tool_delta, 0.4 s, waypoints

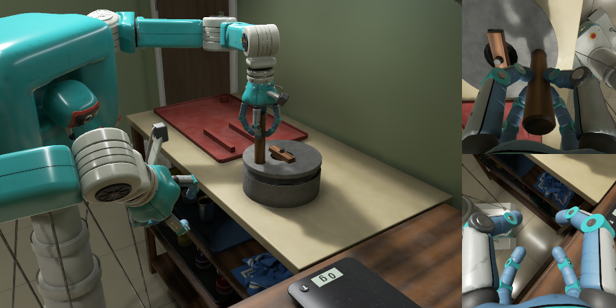R -101 381 586, 22 70 67, 52 50 -69, 53, tips 0 -33 123, 34 0 123, 0 33 123, -33 0 123. L 63 406 945, 1 100 0, -26 0 -96, 20, tips 0 16 122, 16 0 122, 0 -17 122, -17 0 122. Base. Camera 1342, -1 44 90, 100 2 0

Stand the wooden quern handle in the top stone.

R500500500500500500501t500500500i500500499m500500500r500500499 L500500499500500500506t500504500i504500500m500496500r496500500 B500500500
